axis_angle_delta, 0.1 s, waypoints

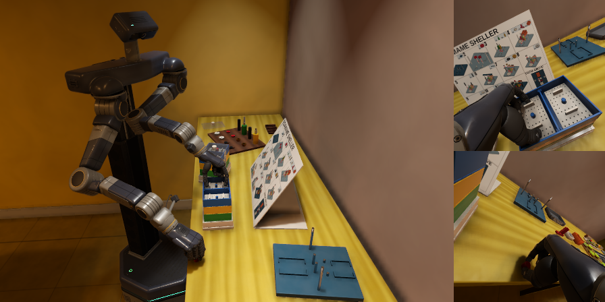R 562 -406 18, 14 2 -99, 98 12 14, 3, tips 15 34 124, 16 60 125, 6 44 69, -10 40 61, -21 40 55. L 496 -133 132, 13 -21 -97, -85 -52 0, 39, tips 15 -10 124, 16 -83 126, 6 -45 63, -11 -43 56, -22 -42 51. Base. Camera 998 -1000 795, -41 79 -46, 89 45 -2

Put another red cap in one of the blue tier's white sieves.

right position: 0.0 0.0 0.1; gripper: 0.0; thumb: 0.1 1.1 -0.3; index: 0.1 -1.0 -0.3; middle: 0.0 0.0 -0.1; ring: 0.0 0.0 -0.2; little: 0.1 0.0 0.0
left position: 0.0 0.0 0.0; rotation: -0.76 0.12 0.64 0.4; gripper: 4.8; thumb: -0.1 0.7 0.0; index: -0.1 -0.7 0.0; middle: 0.0 0.0 0.0; ring: 0.0 0.0 0.0; little: 0.1 0.0 0.1
base: 0.0 0.0 0.0
